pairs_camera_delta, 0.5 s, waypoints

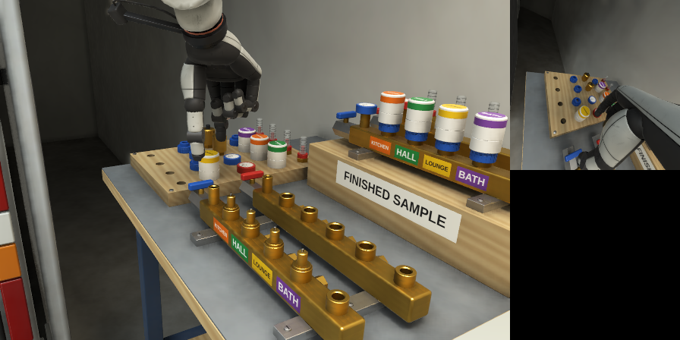R -77 -54 773, -3 94 34, 26 -32 91, 61, tips 21 9 177, 21 121 178, 9 62 106, -14 57 94, -30 55 85. Base. Camera 1202, 2 -94 -34

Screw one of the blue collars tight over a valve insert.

position x=-32 y=-18 z=+102 rotation rx=+0.1 ry=+10.7 rz=+3.5 grip=-30 thumb thumb_x=+0 thumb_y=+20 thumb_z=+0 index index_x=+0 index_y=-19 index_z=+0 middle middle_x=+0 middle_y=+0 middle_z=+0 little little_x=+1 little_y=+0 little_z=+0 | base forward=+0 left=+0 turn_left=+0.0
